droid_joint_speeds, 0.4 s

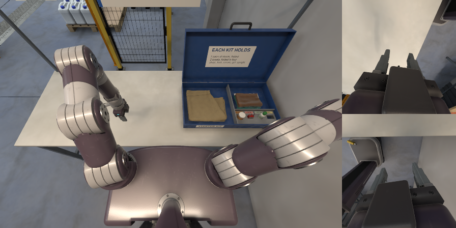R joints 67 30 54 87 1 9 -78, 184 -481 952, 0 1 -100, 17 -99 -1, 71. L joints 16 40 25 103 0 11 -106, 397 285 994, 0 0 -100, -100 0 0, 50. Torso joints 896. Base. Head 0 62. Camera 6 -1 1753, 47 0 -88, 0 -100 0

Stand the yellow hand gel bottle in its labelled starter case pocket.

[0.03, -0.02, 0.01, 0.02, 0.02, -0.02, -0.05, 0.24, 0.01, -0.04, 0.02, 0.05, 0.02, -0.04, -0.03, 0.47, 0.000, -0.062, 0.002, 0.000, 0.00, 0.00]
